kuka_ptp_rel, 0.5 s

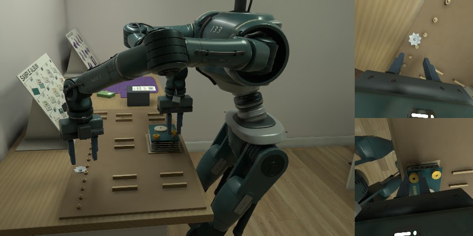R joints 89 1 -106 118 -99 76 -158, 243 52 85, 0 1 -100, 99 10 0, 22. L joints 99 32 -122 81 103 -64 -27, 529 198 74, 0 0 -100, -95 -32 0, 50. Torso joints 403. Base. Camera 414 1057 527, -17 -92 -36, -99 17 3

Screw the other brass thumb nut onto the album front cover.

R: PTP_REL {A1 -0.50, A2 0.67, A3 -0.97, A4 0.34, A5 -1.04, A6 -0.60, A7 -0.07}
R: GRIP(14.4)
L: PTP_REL {A1 0.00, A2 -0.06, A3 0.00, A4 -0.04, A5 0.01, A6 -0.02, A7 0.02}
